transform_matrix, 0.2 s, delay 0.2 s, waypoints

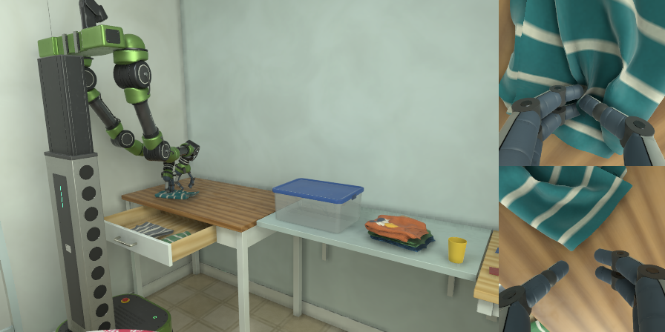R 522 -18 869, 20 6 -98, 87 -47 15, 30, tips 0 -24 145, 12 23 146, -12 23 147. L 541 159 797, 5 1 -100, -87 -50 -5, 0, tips 0 5 142, 12 -7 144, -12 -6 144. Base. Camera -866 -1597 1400, 77 61 -20, 62 -79 -2
right matrix: 0.455 0.868 0.200 0.522 0.878 -0.474 0.059 -0.018 0.146 0.148 -0.978 0.869; gripper: 0.030; thumb: 0.000 -0.024 0.145; index: 0.012 0.023 0.146; middle: -0.012 0.023 0.147
left matrix: 0.496 -0.867 0.045 0.541 -0.868 -0.496 0.013 0.159 0.011 -0.046 -0.999 0.797; gripper: 0.000; thumb: 0.000 0.005 0.142; index: 0.012 -0.007 0.144; middle: -0.012 -0.006 0.144
base: 0.000 0.000 0.000

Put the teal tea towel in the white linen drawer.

right matrix: 0.455 0.868 0.199 0.521 0.878 -0.474 0.059 -0.019 0.146 0.148 -0.978 0.869; index: 0.012 0.022 0.146
left matrix: 0.496 -0.867 0.050 0.540 -0.868 -0.496 0.018 0.158 0.009 -0.052 -0.999 0.805; thumb: 0.000 -0.011 0.132; index: 0.012 0.008 0.138; middle: -0.012 0.007 0.137
